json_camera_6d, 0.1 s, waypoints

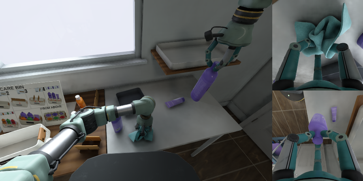R 306 -95 428, 0 69 72, 36 -67 64, 20, tips 0 -17 146, 16 8 145, -16 10 147. L 49 236 707, 0 70 71, -94 24 -24, 10, tips 0 16 145, 14 -3 143, -8 -4 147. Base. Head -3 46. Camera 723, 0 -69 -72
{"right": {"position": [0.306, -0.095, 0.428], "rotation": [-0.932, -0.259, 0.253, 0.362, -0.673, 0.644], "gripper": 0.020, "thumb": [0.000, -0.017, 0.146], "index": [0.016, 0.008, 0.145], "middle": [-0.016, 0.010, 0.147]}, "left": {"position": [0.049, 0.236, 0.707], "rotation": [0.338, 0.673, -0.658, -0.941, 0.239, -0.239], "gripper": 0.010, "thumb": [0.000, 0.016, 0.145], "index": [0.014, -0.003, 0.143], "middle": [-0.008, -0.004, 0.147]}, "base": [0.000, 0.000, 0.000], "head": [-0.050, 0.798]}

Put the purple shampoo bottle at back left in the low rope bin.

{"right": {"position": [0.307, -0.096, 0.427], "rotation": [-0.934, -0.255, 0.250, 0.357, -0.671, 0.650], "gripper": 0.006, "thumb": [0.000, 0.006, 0.133], "index": [-0.017, -0.006, 0.121], "middle": [0.016, -0.012, 0.121]}, "left": {"position": [0.050, 0.258, 0.728], "rotation": [0.339, 0.676, -0.655, -0.941, 0.241, -0.238], "gripper": 0.016, "thumb": [0.000, -0.006, 0.131], "index": [-0.014, 0.008, 0.123], "middle": [0.023, 0.013, 0.119]}, "base": [0.000, 0.000, 0.000], "head": [-0.048, 0.797]}
